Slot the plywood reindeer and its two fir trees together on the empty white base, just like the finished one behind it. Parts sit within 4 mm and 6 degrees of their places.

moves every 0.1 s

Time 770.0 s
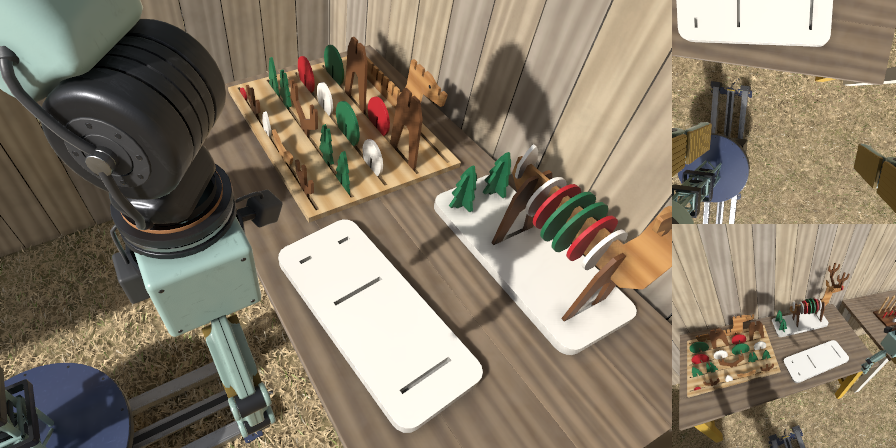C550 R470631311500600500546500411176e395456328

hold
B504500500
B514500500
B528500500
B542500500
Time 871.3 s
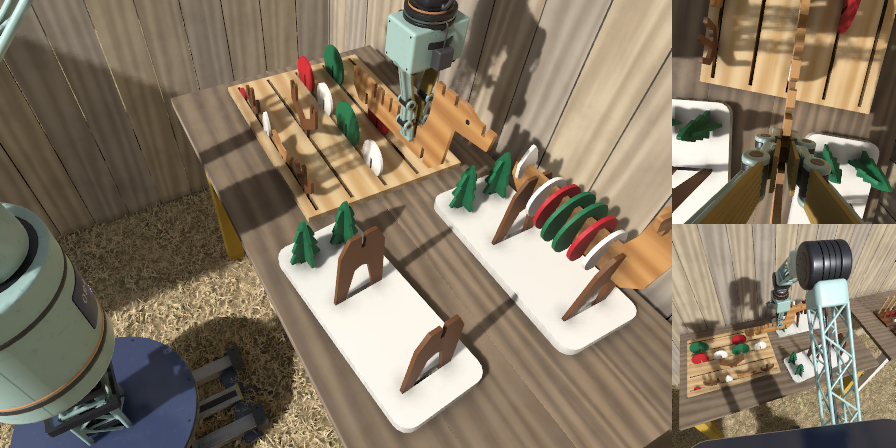C550 R541657449501600501587499550007e455501412

R497487446
R498488445498499501500
R498488445498499501500
R498488445
R497487445498499500500
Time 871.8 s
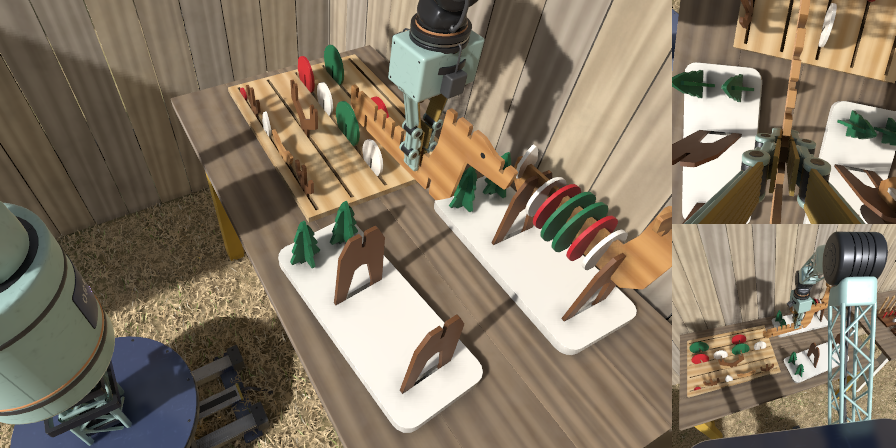C550 R540650418500600501586499552007e451493395

R497487445
R497488446498499501500
R498488445499499501500
R498488446499499501500
R497487445
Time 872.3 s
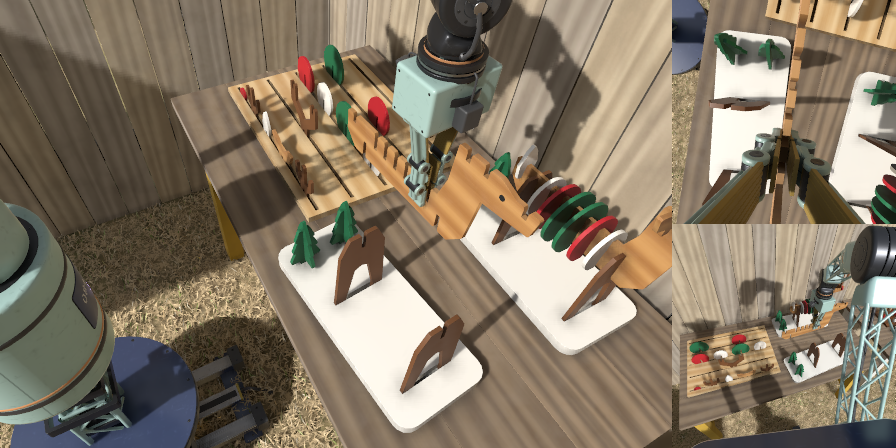C550 R539644389500600501585499553007e447487379

R497487445498499500500
R497489445
R498493445498499500500
R498497446498499501500
R498503451
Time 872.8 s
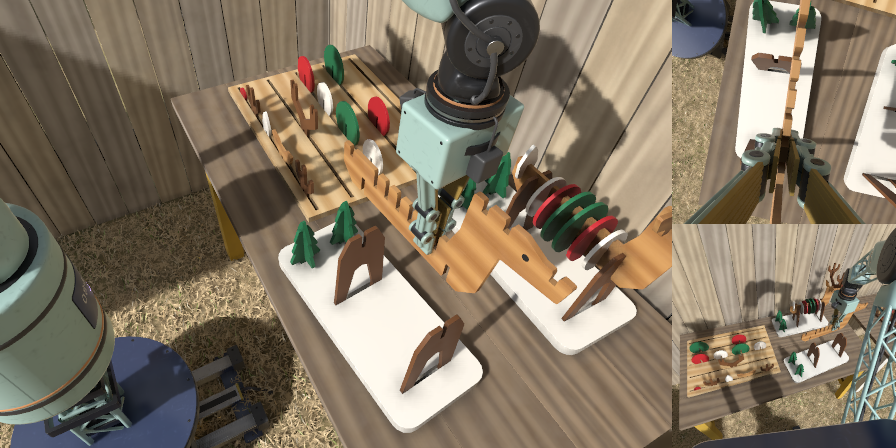C550 R537640360500600501584500555007e443484365

R498510459
R499517471
R500521483
R500519493
R501514498
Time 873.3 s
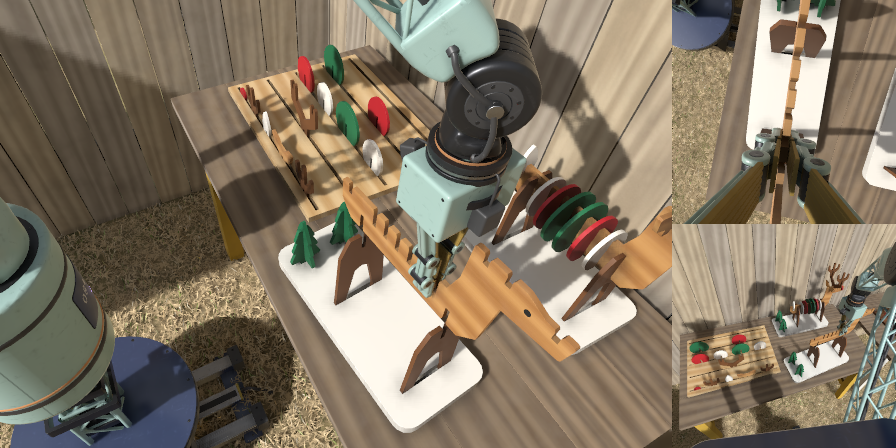C550 R537649349499600500584501555007e448488358

R500506500
hold
hold
hold
R501503500
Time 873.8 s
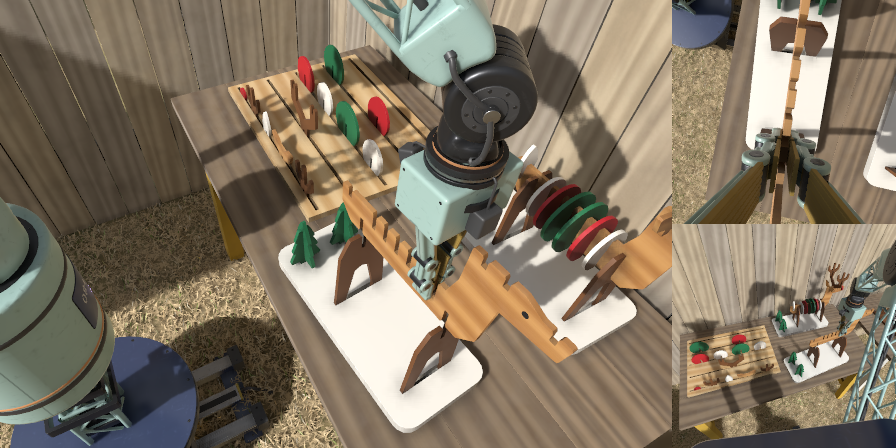C550 R537650349500600499584501555007e448488358

R501506500
R501510500
R500513501
R500518500
R500520500
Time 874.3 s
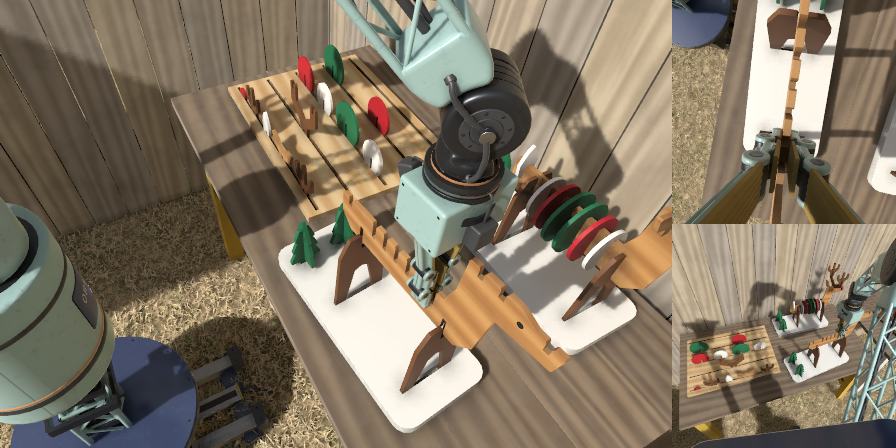C550 R537658349499600499584501555007e452491358

R500521500
R499521500
R500521500
R500518500
R500514500
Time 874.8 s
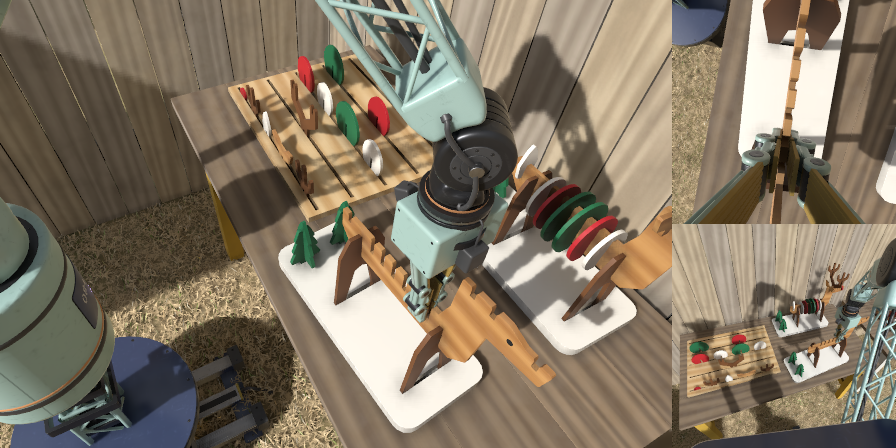C550 R537668349499600499584501555007e458496357

R500509500
R500504500
hold
hold
R500501500500500500516
hold
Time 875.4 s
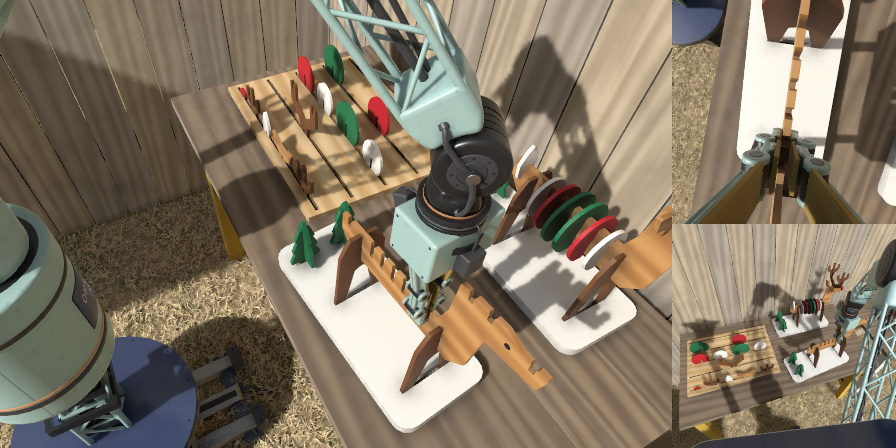C550 R537670349500600499584501555007e459497357

hold
hold
hold
hold
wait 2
R500494500
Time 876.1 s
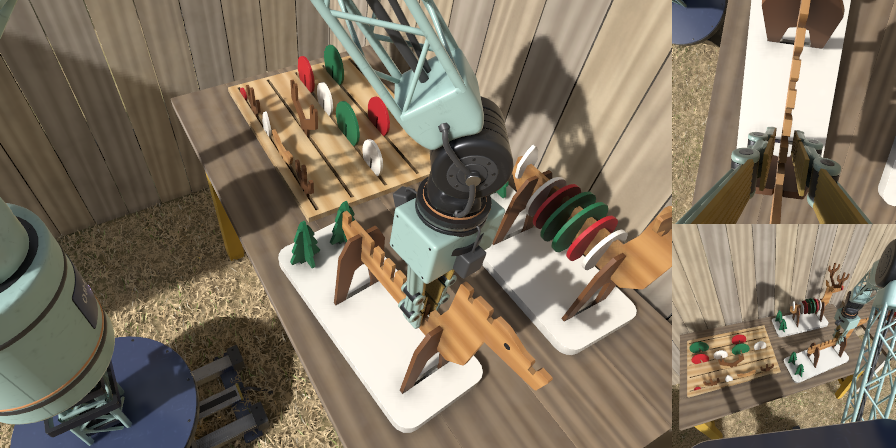C550 R537670349500600500584501555024e459497357

R500487500
R500479500
R500475500
R500474500
R500474501
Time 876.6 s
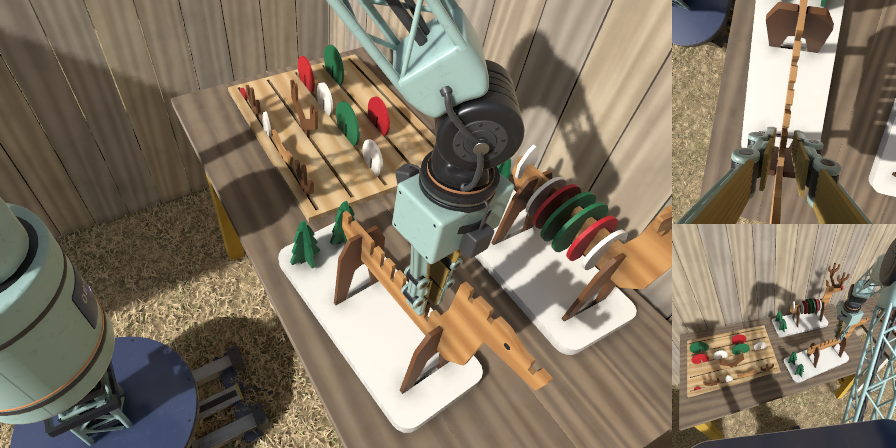C550 R537659349500600499584500555024e453492358

R500475503
R500472507
R499473516
R497477526
R497485539500501500500
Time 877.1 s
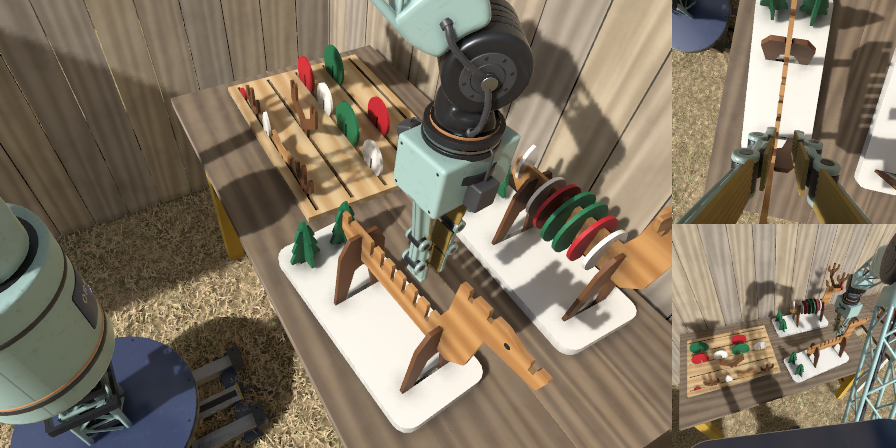C550 R536646356500600499584500555024e446486362

R496492548
R495501554500501501500
R494506556501501501503
R495510557501502500503
R495512557
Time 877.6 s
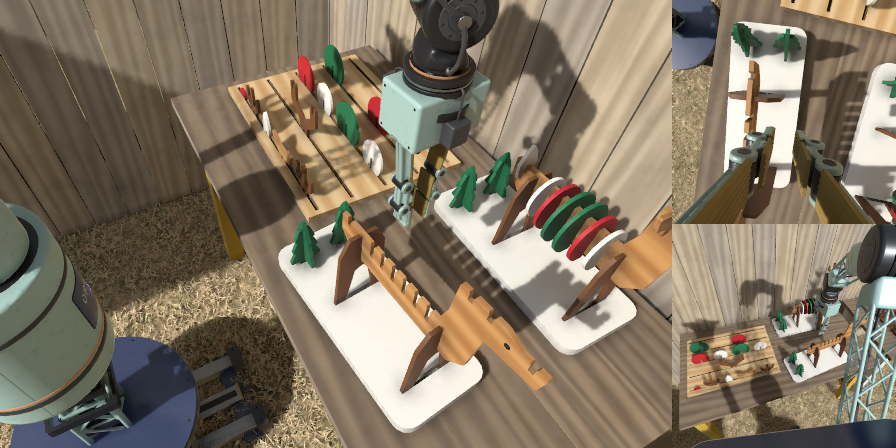C550 R534646383500600498585501552027e444485376

R495513557502501500500
R495513556502501500500
R495512556502502500500
R494512557502502500503
R495513556
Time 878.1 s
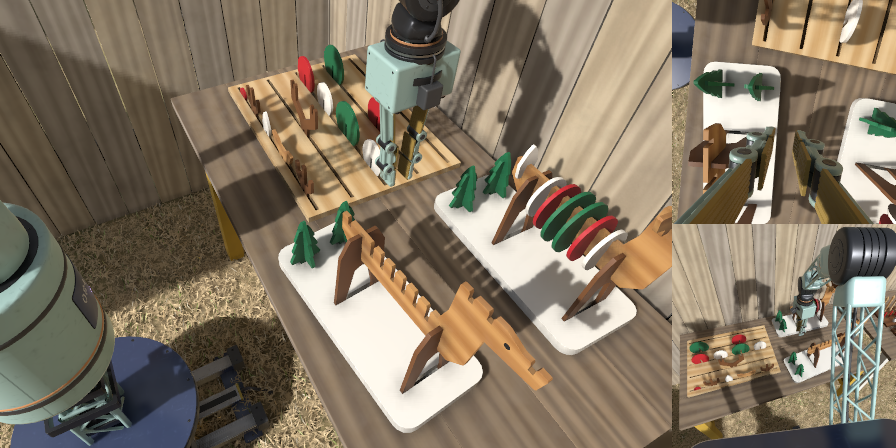C550 R530653416500600498587501550027e446488393

R495513556502501500500
R495514557502502500500
R495513557
R495512556502501500500
R495513556502502500500
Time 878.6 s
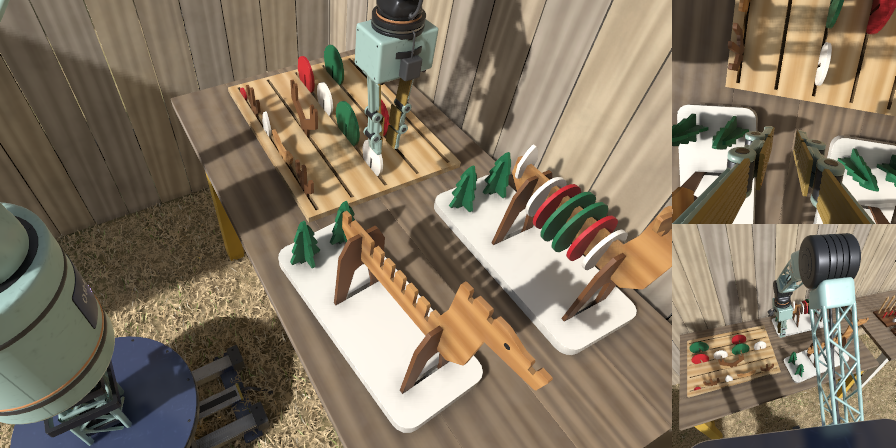C550 R527660446500600498588501547030e448495410

R496513556
R495515556502501499500
R495518555502501499500
R495521552
R497525547502501500500
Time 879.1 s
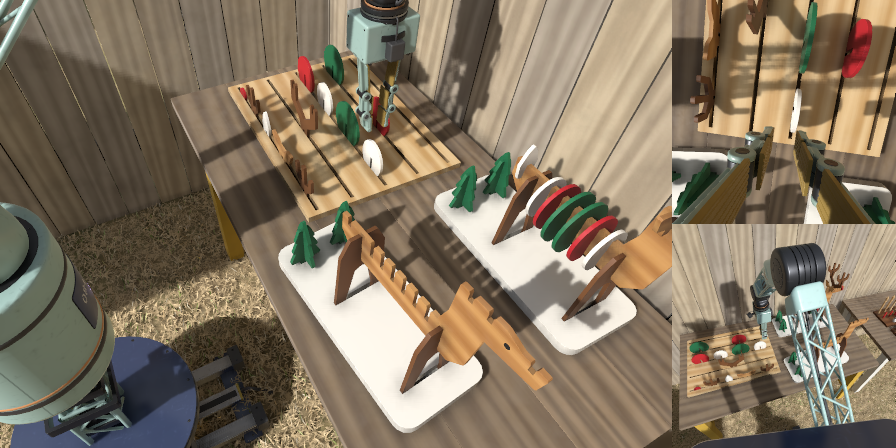C550 R524669474500600498589501545030e450504428

R497529541
R498531528
R499529516
R500522506
R500514502
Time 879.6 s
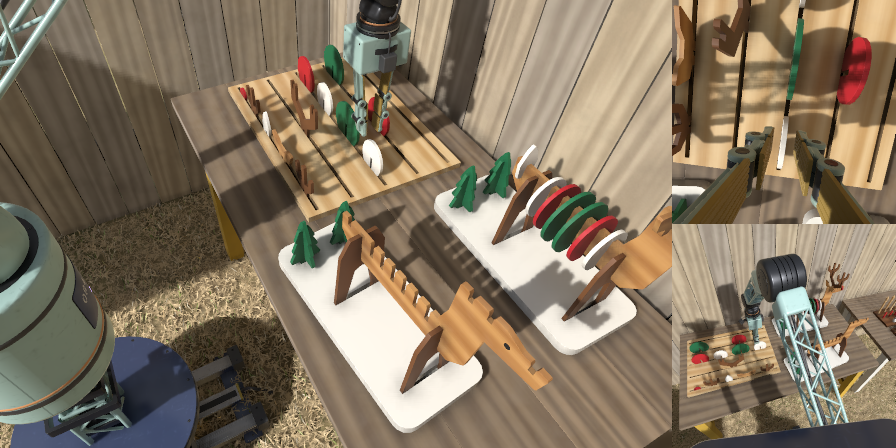C550 R523683485500600499589501545030e454514439

R500507499
hold
hold
hold
R501505501
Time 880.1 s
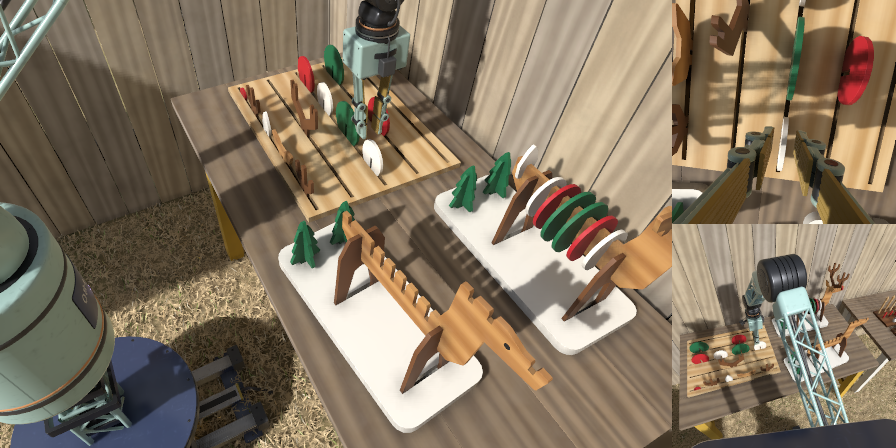C550 R523684485500600500589500545030e455515438

R501512500
R500519500
R500521500
R500517500
R500512500
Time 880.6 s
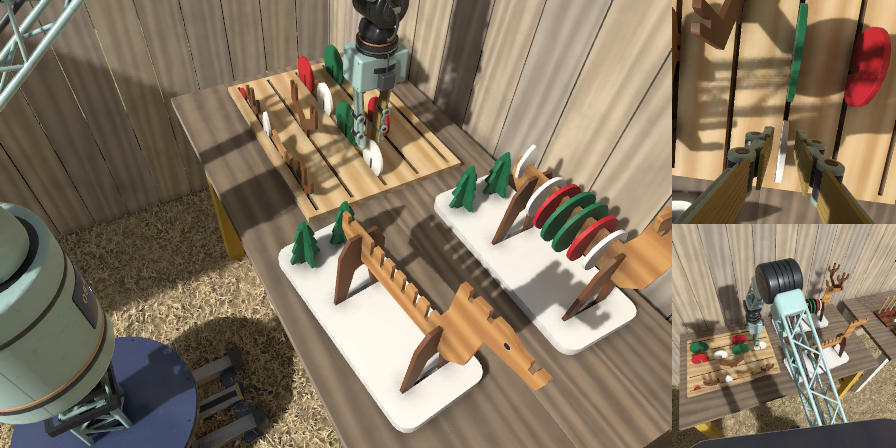C550 R523693485500600499589501545030e458520441

R500505500
hold
hold
R500500500500500500470
R500500500
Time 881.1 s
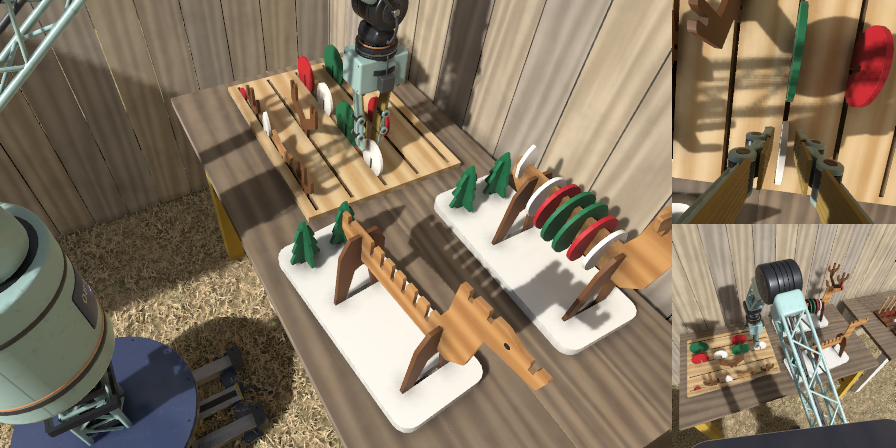C550 R523694485500600500589500545028e459521441

hold
hold
hold
hold
R500499500
R500495500
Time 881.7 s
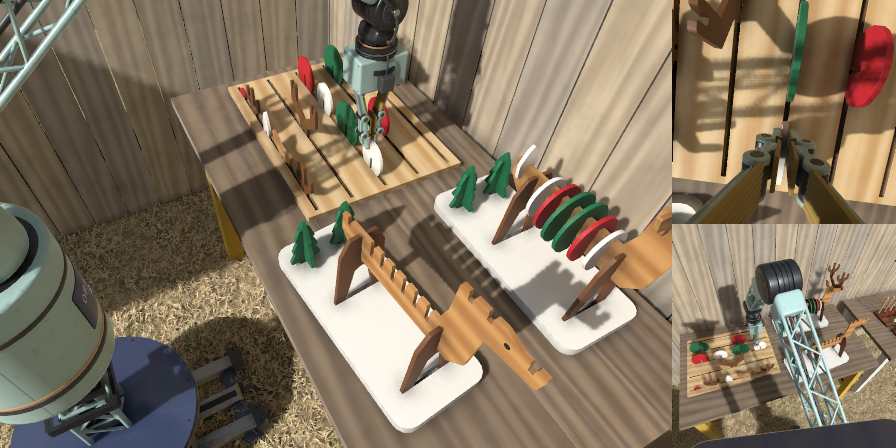C550 R523694485500600500589500545006e459520441

R500490500
R500486500
R500485500
R500487500
R500491500
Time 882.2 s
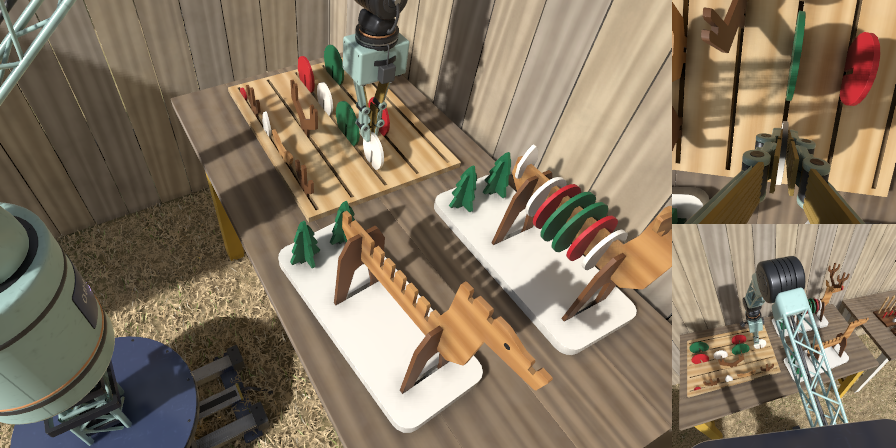C550 R523687485500600500589500545006e456517439

hold
hold
hold
hold
R500491500
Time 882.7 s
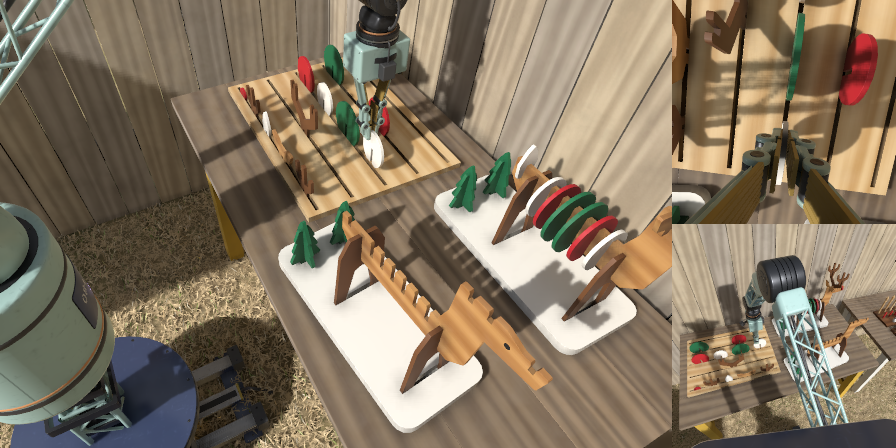C550 R523686485500600500589500545006e456516439

R500482498
R501473492
R502469485500501500500
R503466474500505501500
R505464463500509501500
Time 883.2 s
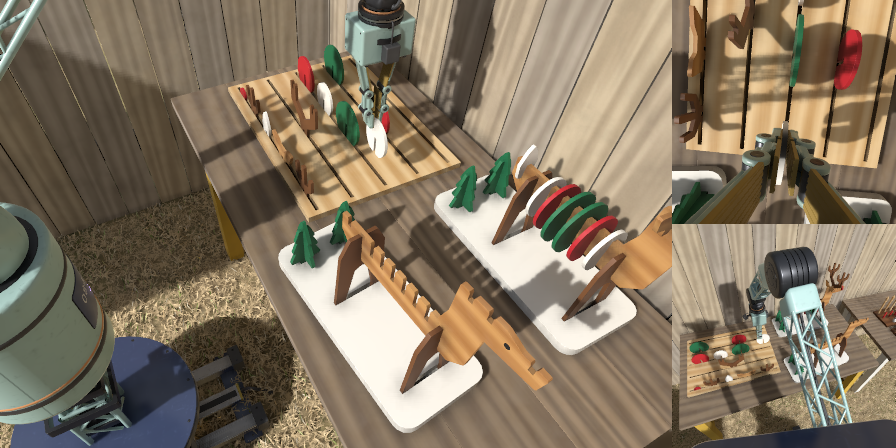C550 R524671477501600500591499541006e451507432

R507469455500513501500
R507472451499515501500
R508477449499516501500
R508479448498516501500
R508482446498517501500
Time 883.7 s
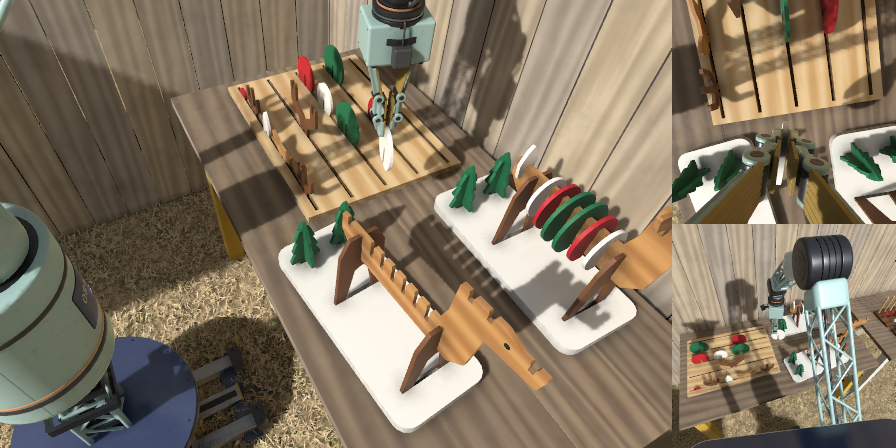C550 R528658454500600502599500517006e448496414

R508483446498519500500
R508483445498519500500
R508482446498519501500
R508483446498520501500
R509483446499520501500
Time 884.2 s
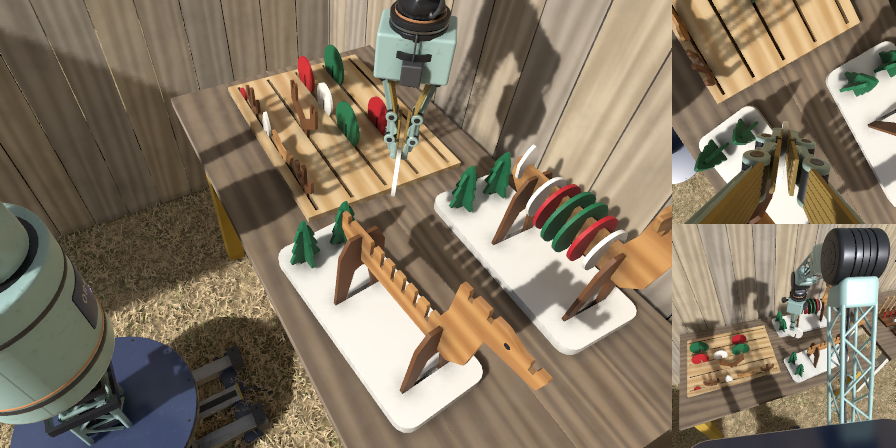C550 R533648423500600501598501478006e446489397

R508483447499519500500
R508483447498519500500
R508483447498520500500
R508483446498520501500
R508483446498519501500
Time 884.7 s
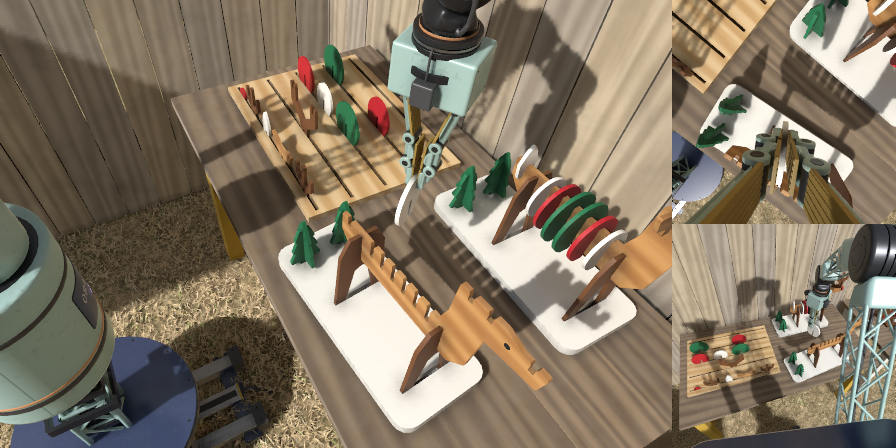C550 R537639394500600502584501446006e443485382

R508483446498518500500
R508483446498518500500
R509483446499518500500
R509487446499517500500
R508492447498515500500
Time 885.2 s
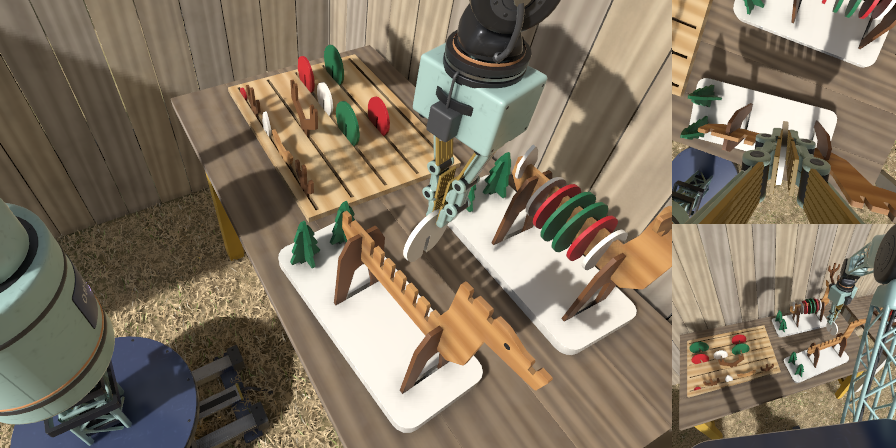C550 R542631366500600502562502422006e442483367

R507499452498511500500
R506506459498507500500
R505516471498504500500
R503520482
R502519492
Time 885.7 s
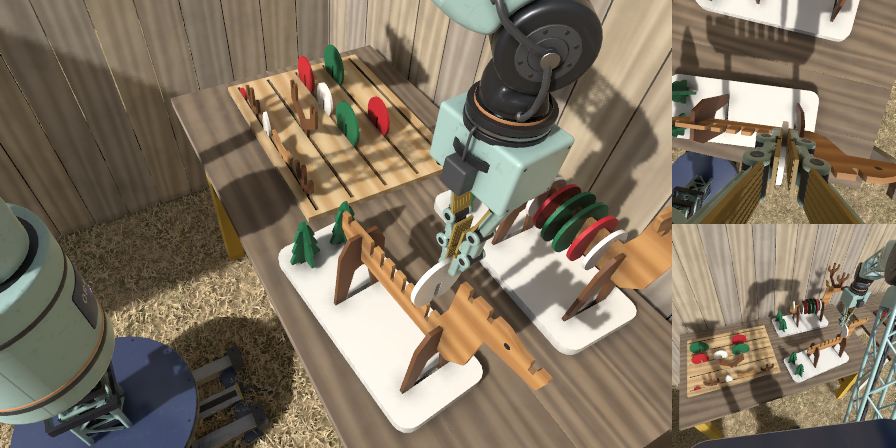C550 R544637349499600501554501416006e446487358

R501514498
R500507500
hold
hold
hold
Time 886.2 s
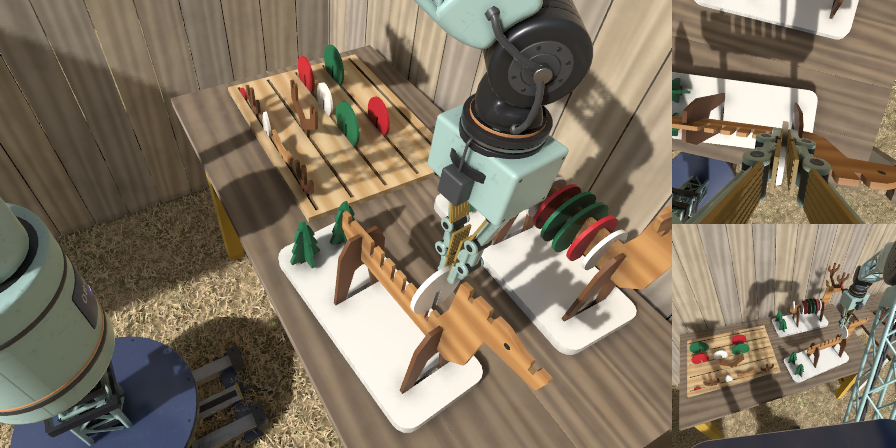C550 R545639349500600500554500416006e448488358

R500502501
R500505501
R500510501
R500513500
R500517500
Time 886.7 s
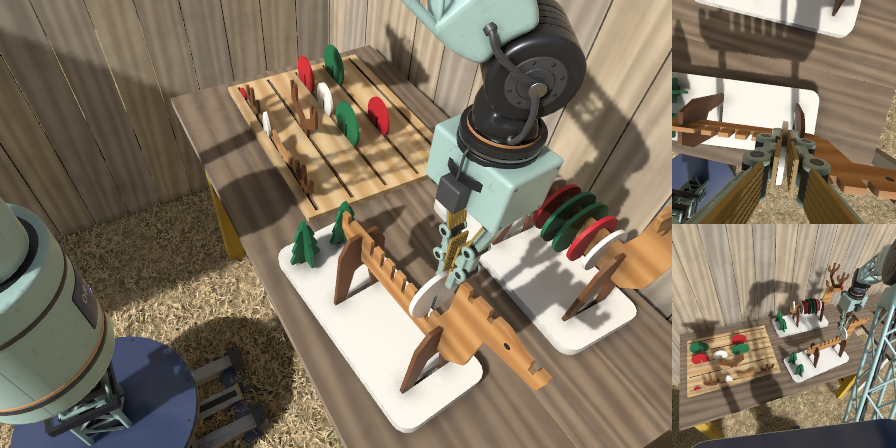C550 R544644349499600500554500416006e450489358

R500519500
R501521500
R501520500
R500521500
R499521500
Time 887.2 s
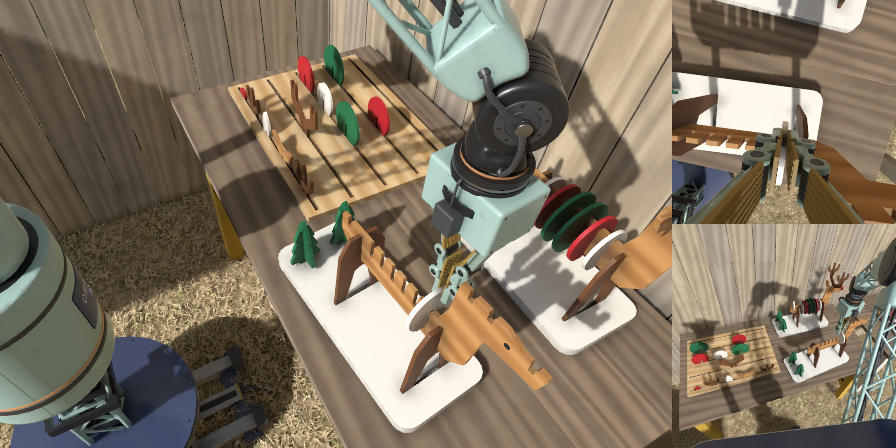C550 R545655349499600500554501416006e455493358

R500519500
R500516500
R500512500
R500509500
R500504500
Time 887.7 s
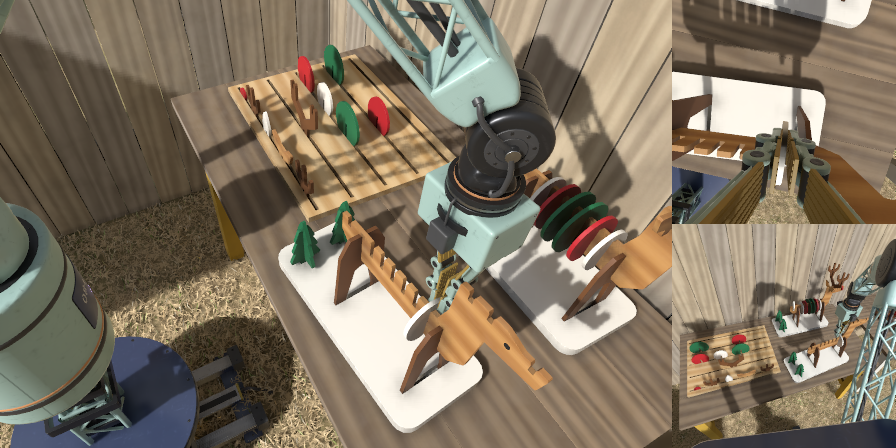C550 R545662349499600500554500416006e459497357

hold
hold
hold
R500501500500500500510
hold
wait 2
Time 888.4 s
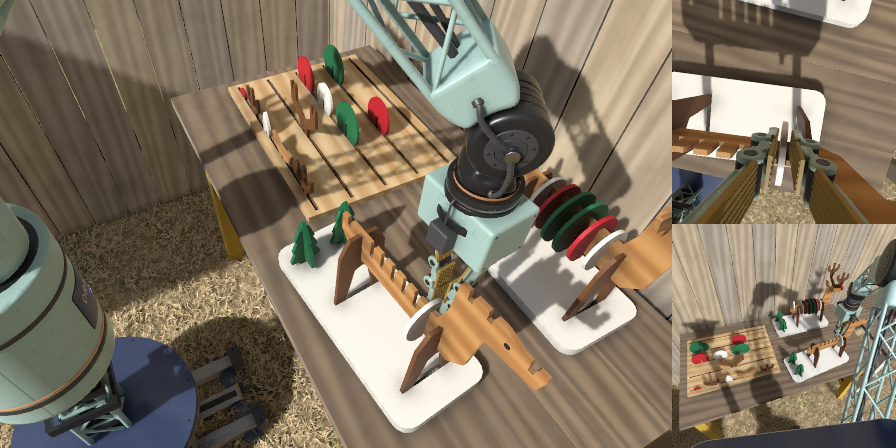C550 R545662349499600500554500416017e459497357

hold
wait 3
R500493500
R500486500
R500479500
R500478501
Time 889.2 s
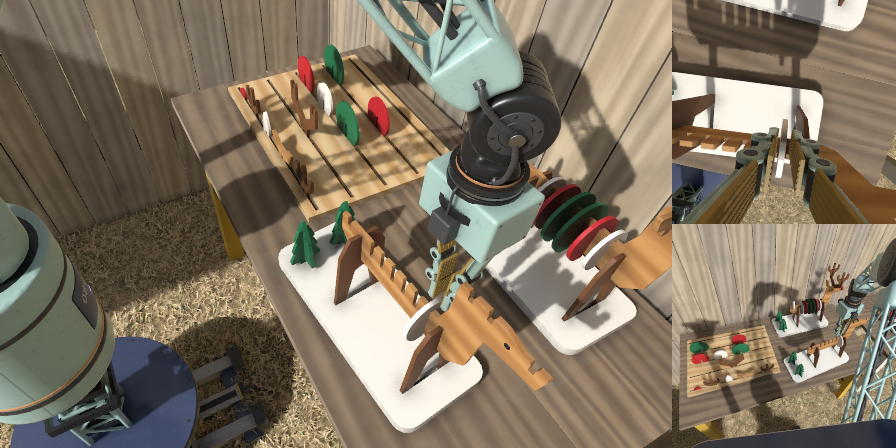C550 R545656349500600500554500416017e456494358

R499474503
R499471506
R496472515500498500500
R494475526500496500500
R490482540500494501500
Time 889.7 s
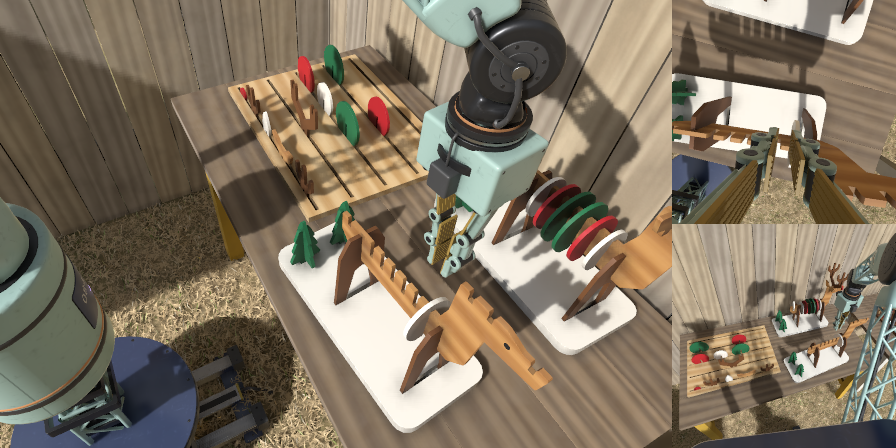C550 R543643356501600500557500418017e448488362

R488490549500492501500
R487498554500489501500
R486503556501488500500
R487507556501488500500
R486508555501488501500
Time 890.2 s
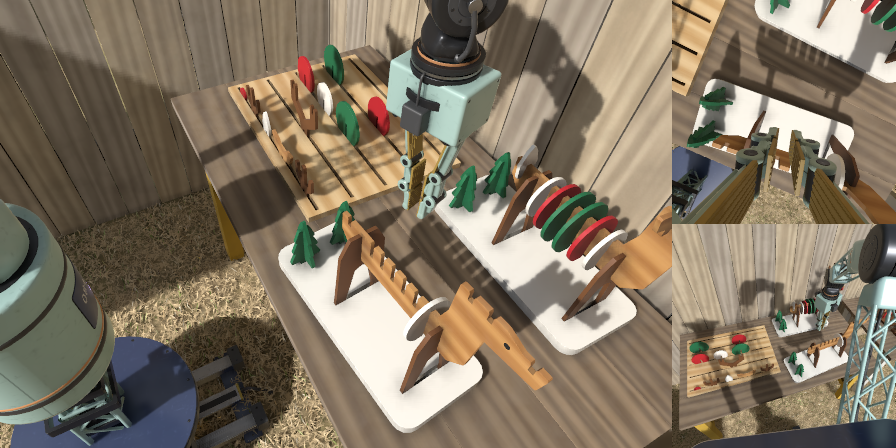C550 R536642383501600499571499429017e443484376

R486509555501487501500
R487510555502487501504
R486510555502487501500
R486510555502487500506
R486510555502487500500
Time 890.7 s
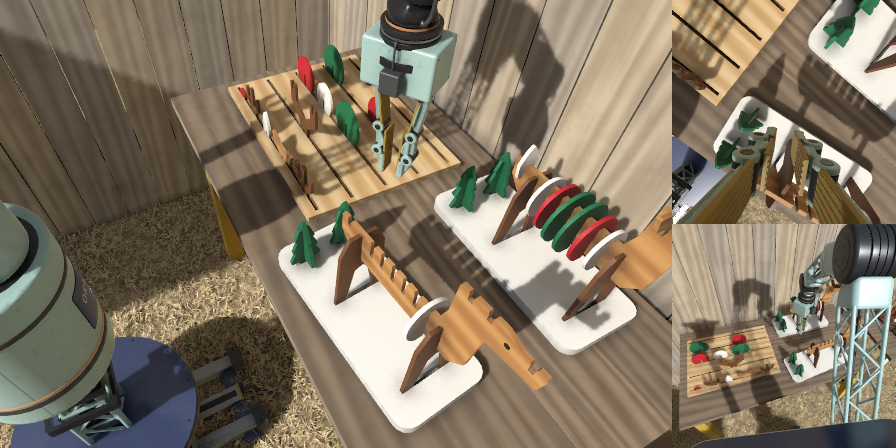C550 R527647415500600498587499450023e441485391

R487509556502486500503
R487510555502486501500
R486510555502486501500
R487510555502486501500
R487510556502486500504
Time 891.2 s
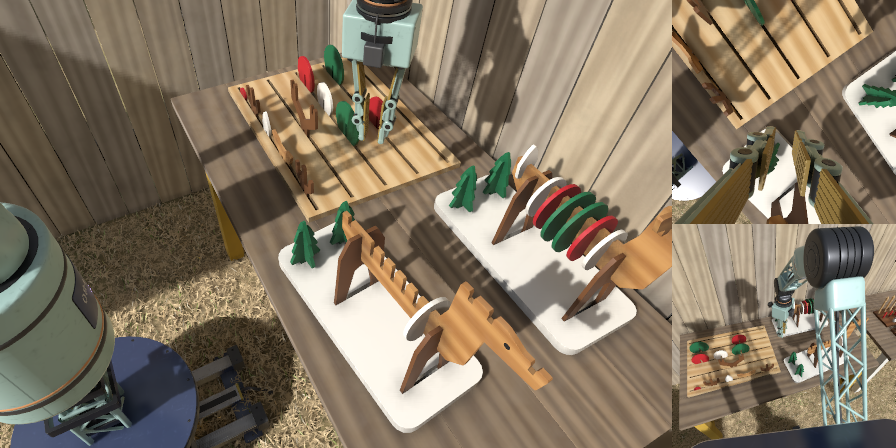C550 R520652444500600499597500474028e440488407

R487510556502485500500
R486510556502485500500
R487510556502486500500
R486509555502486500500
R486510555501486501500
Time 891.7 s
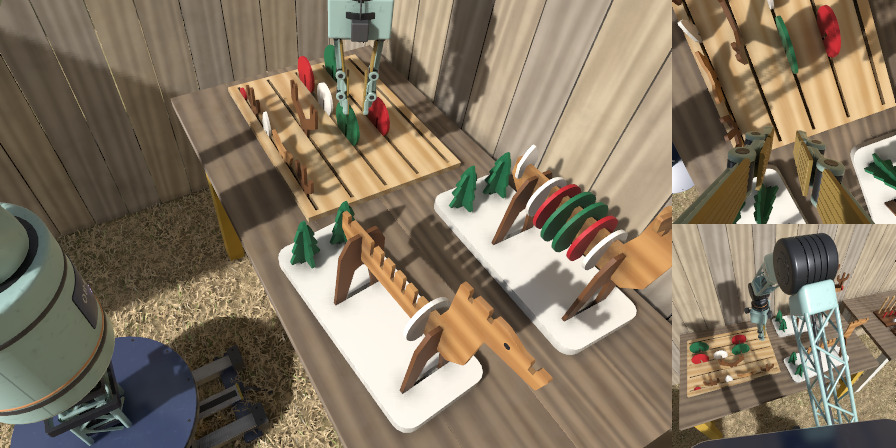C550 R512657473500600499600500500030e439493424

R487510556502487501500
R487510556502487500500
R487510555502487500500
R487510556502487500500
R487511555502488500500
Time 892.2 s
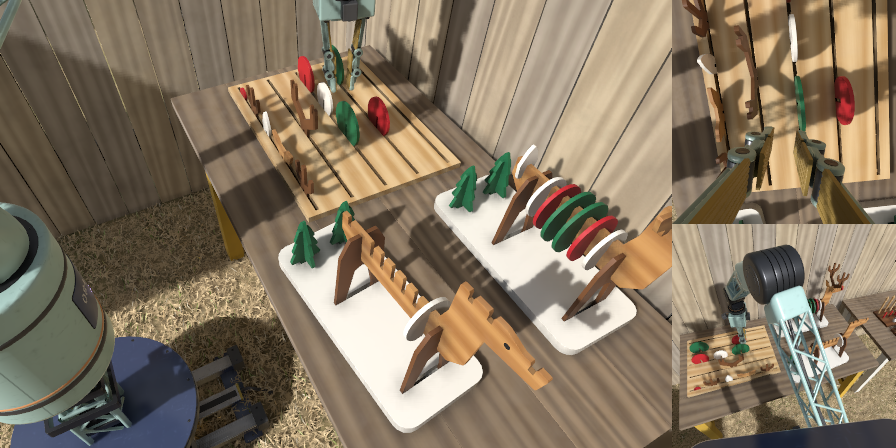C550 R505662502500600498597501524030e437501441

R487510556502488500500
R487512555502488500500
R487515555502489500500
R487518553502491500500
R489523548502493500500
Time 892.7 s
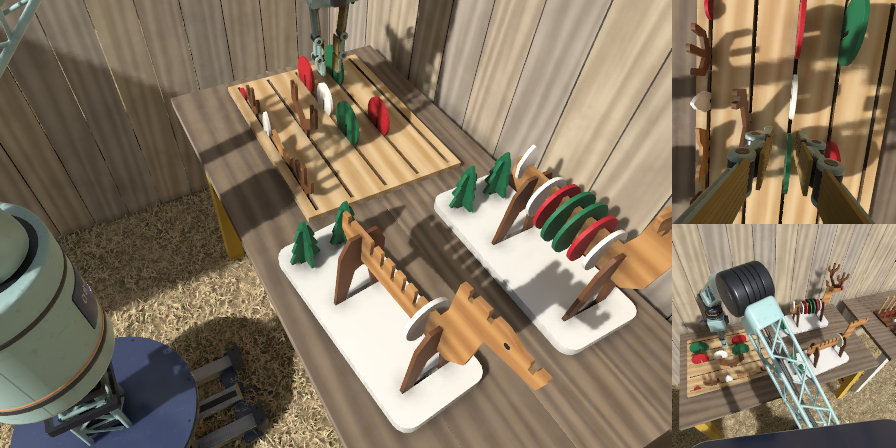C550 R497669531500600498591501542030e435513459

R491528540502495500500
R495530527
R497528517
R499521507
R500514502502500499500
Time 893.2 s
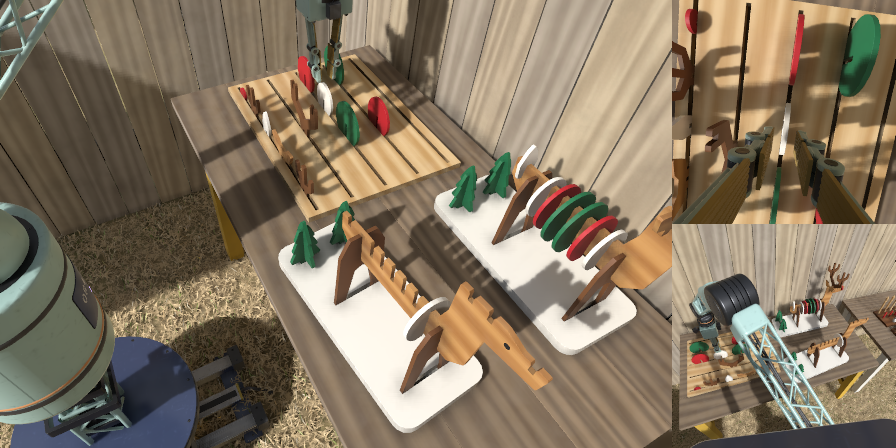C550 R494683542499600499589501545030e436525470

R501507499
hold
hold
hold
R500507500
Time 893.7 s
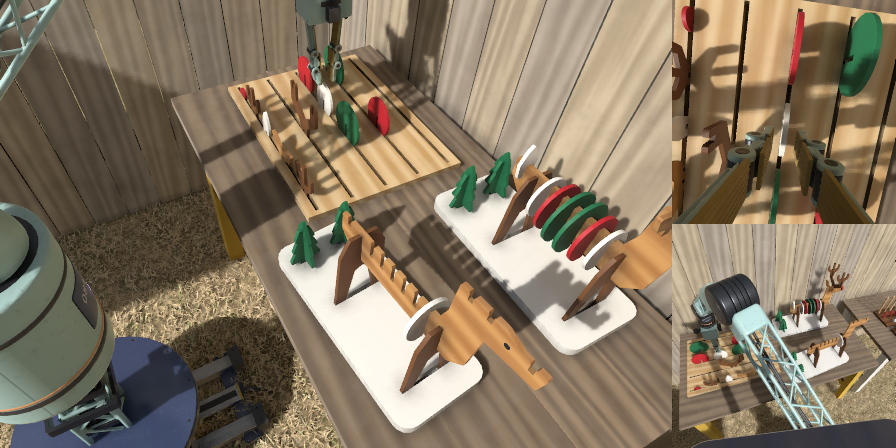C550 R495684541500600500589500545030e436525470

R500513500
R500516500
R500513500
R500507500
hold
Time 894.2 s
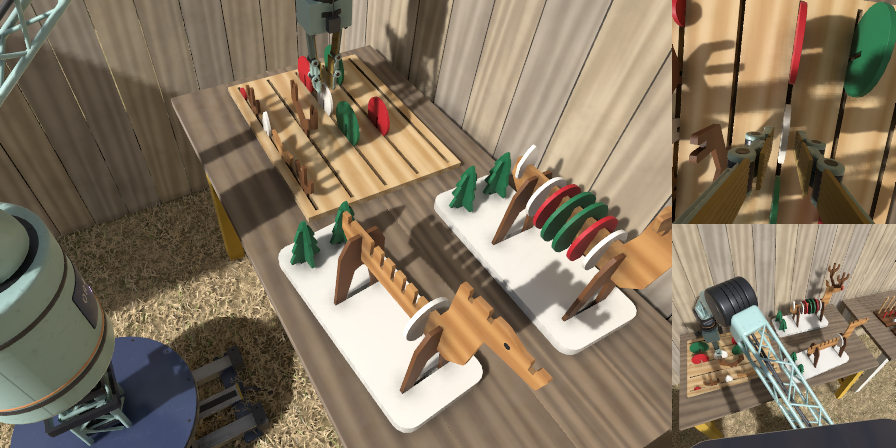C550 R495690541500600500589500545030e438528472

hold
R500500501501500500470
hold
hold
hold
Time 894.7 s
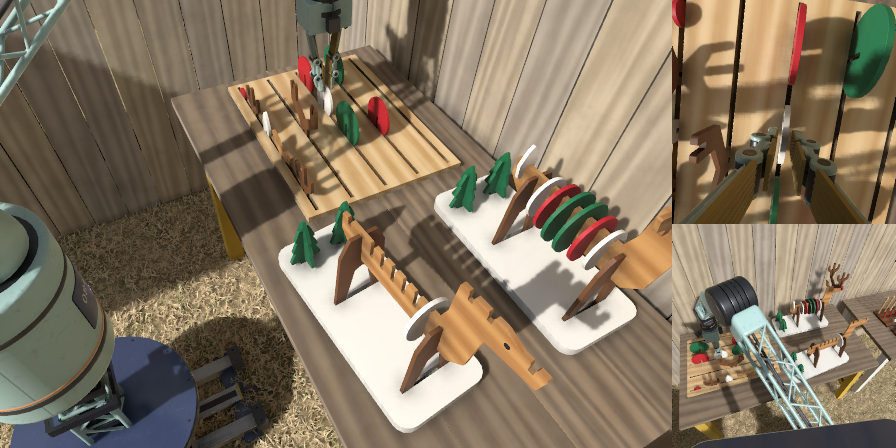C550 R495690541500600501589500545011e438528472

hold
hold
hold
hold
R500497500
R500492500
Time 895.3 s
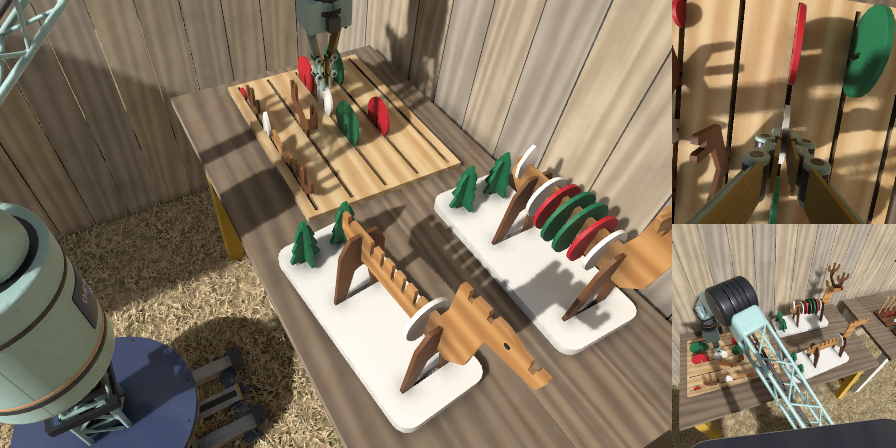C550 R495690541500600501589500545007e438528472

R500487500
R500485500
R500486500499500500500
R500490500
R500494500
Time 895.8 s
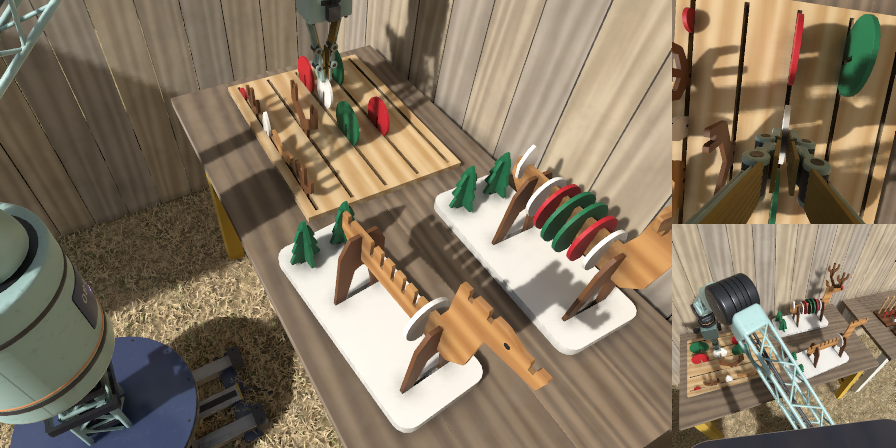C550 R495683541500600500589500545007e436524470

hold
hold
hold
R500492499
R500483498
R501473493
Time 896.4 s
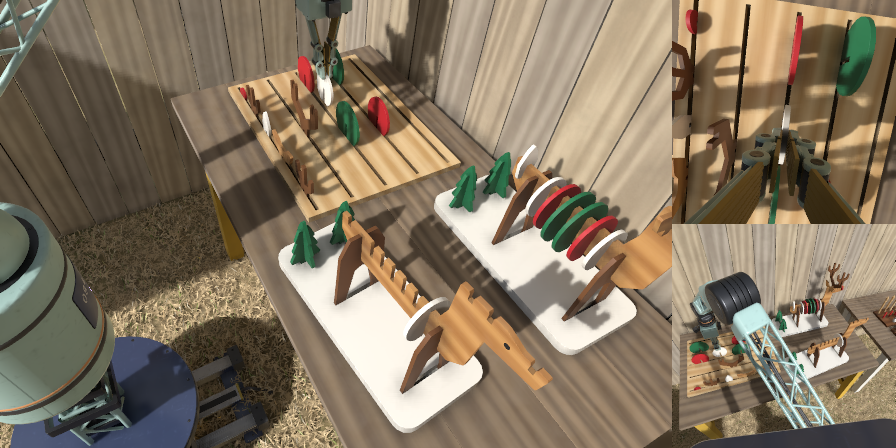C550 R495679541500600500589500545007e435522469

R502470486500501500500
R503467475500504500500
R505466465500507501500
R507469457499509501500
R507473452499511501500
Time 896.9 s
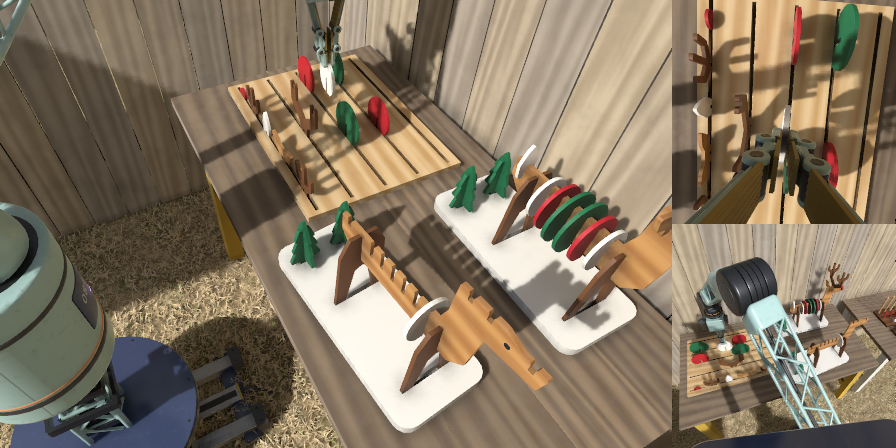C550 R497663527501600502593498537007e432508455

R506478449498512501500
R507480447498513501500
R507483447498514501500
R508484447498515501500
R508484447498515501500
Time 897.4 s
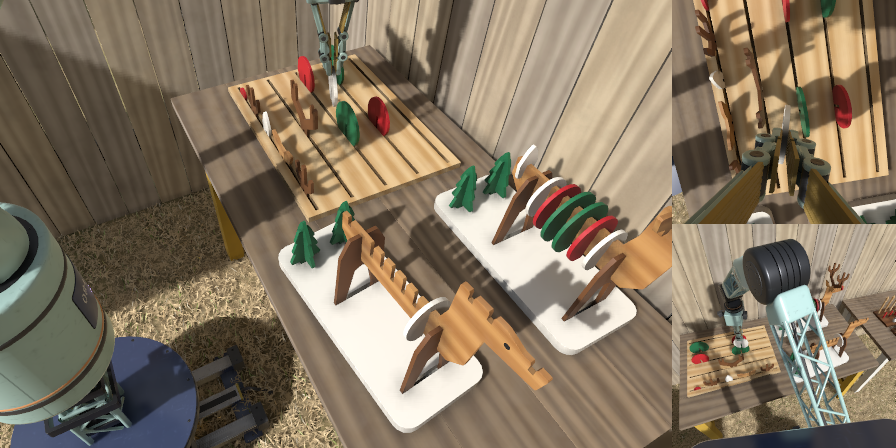C550 R501652500501600502599499513007e430494437

R507484447498515501500
R507484446498515501500
R508484446498516501500
R508485446498516501500
R507485447498516501500
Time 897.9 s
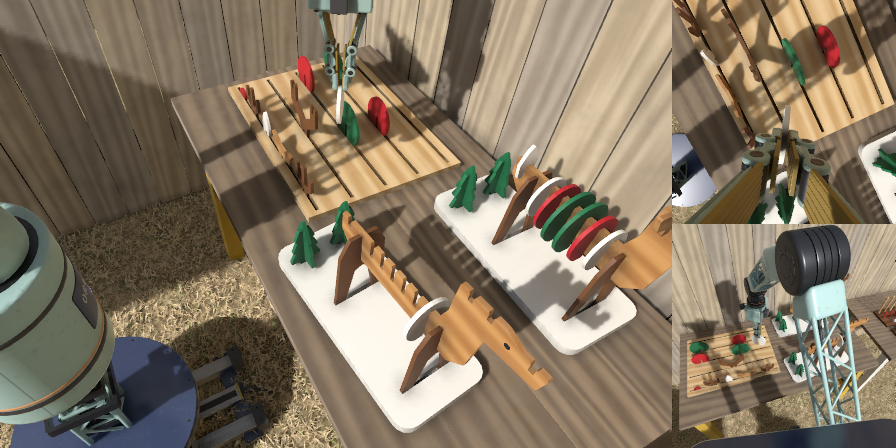C550 R505644472500600502599500485007e429485419

R507485447498516500500
R507484446498516500500
R508484446498516501500
R508484446498516501500
R508484447498516501500
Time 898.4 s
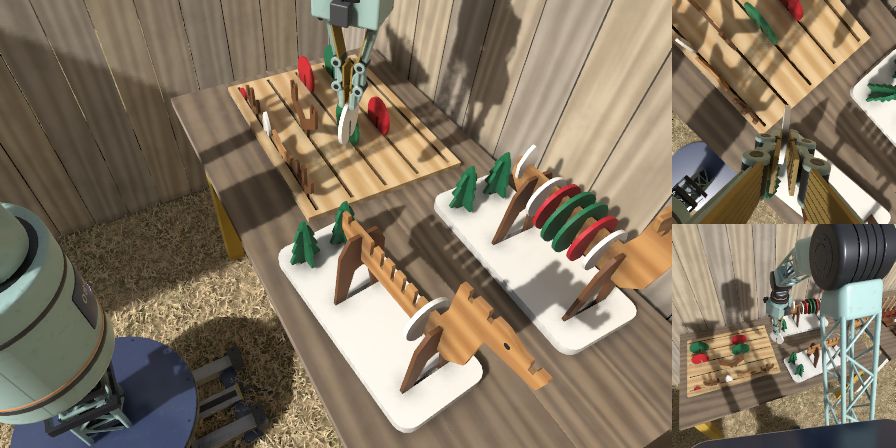C550 R509635444500600502591501457007e425478402

R507484446498516500500
R508485447498515500500
R508485447498515500500
R508485447498515501500
R508485446498514501500
